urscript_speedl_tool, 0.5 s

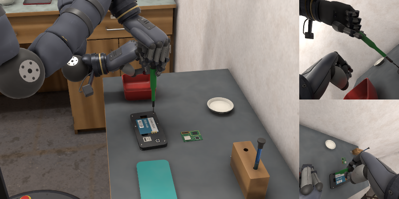R 6 470 832, -2 99 -12, 90 -4 -44, 3, tips 16 34 124, 16 59 125, 6 45 63, -10 43 56, -22 42 50. L 16 527 945, 85 49 19, -51 86 6, 0, tips 21 -44 80, 18 -48 125, 6 -43 74, -10 -40 67, -22 -39 60. Base. Camera 1489, 0 56 83, 100 1 0

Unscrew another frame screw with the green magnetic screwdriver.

speedl(in_tool([-0.002, 0.001, -0.006, 0.00, 0.00, 0.00]), a=5) # right
rq_move(255) # right
set_thumb([0.000, 0.000, 0.000]) # right
set_index([0.000, 0.000, 0.000]) # right
set_middle([0.000, 0.000, 0.000]) # right
set_ring([0.000, 0.000, 0.000]) # right
set_little([0.000, 0.000, 0.000]) # right
speedl(in_tool([0.000, 0.000, 0.000, 0.00, 0.00, 0.00]), a=5) # left
rq_move(255) # left
set_thumb([0.000, 0.000, 0.000]) # left
set_index([0.000, 0.000, 0.000]) # left
set_middle([0.000, 0.000, 0.000]) # left
set_ring([0.000, 0.000, 0.000]) # left
set_little([0.000, 0.000, 0.000]) # left
set_base([0.000, 0.000, 0.000])
